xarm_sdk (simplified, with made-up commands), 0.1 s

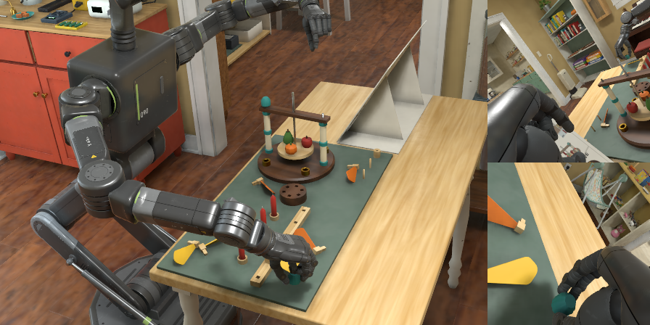R 661 -339 62, 5 6 -100, 70 71 8, 20, tips 15 29 124, 24 63 125, 6 64 125, -10 40 58, -21 40 53. L 403 452 260, 25 -46 -85, -55 66 -51, 15, tips 15 -26 124, 16 -68 125, 6 -44 74, -10 -40 66, -21 -39 60. Base. Camera 1084 -1247 955, -42 74 -52, 89 45 -8
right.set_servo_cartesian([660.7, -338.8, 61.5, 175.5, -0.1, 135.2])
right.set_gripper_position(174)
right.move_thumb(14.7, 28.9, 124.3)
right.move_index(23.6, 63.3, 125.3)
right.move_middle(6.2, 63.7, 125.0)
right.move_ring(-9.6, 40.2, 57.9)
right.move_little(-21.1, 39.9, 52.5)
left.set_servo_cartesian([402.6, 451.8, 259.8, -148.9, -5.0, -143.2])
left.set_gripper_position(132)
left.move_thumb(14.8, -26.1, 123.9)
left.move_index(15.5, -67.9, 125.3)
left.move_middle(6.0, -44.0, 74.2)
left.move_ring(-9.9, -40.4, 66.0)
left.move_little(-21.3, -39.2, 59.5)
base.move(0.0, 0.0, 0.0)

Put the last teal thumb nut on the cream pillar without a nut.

right.set_servo_cartesian([658.7, -329.2, 65.3, 175.6, -0.1, 135.3])
right.set_gripper_position(46)
right.move_thumb(16.6, 43.2, 120.3)
right.move_index(22.2, 54.7, 122.6)
right.move_middle(6.0, 58.4, 123.2)
right.move_ring(-10.4, 41.0, 56.6)
right.move_little(-21.0, 40.6, 52.0)
left.set_servo_cartesian([402.4, 451.7, 259.9, -148.9, -4.9, -143.2])
left.set_gripper_position(128)
left.move_thumb(14.9, -26.0, 123.9)
left.move_index(15.4, -68.0, 125.3)
left.move_middle(6.0, -44.0, 74.3)
left.move_little(-20.6, -39.2, 59.1)
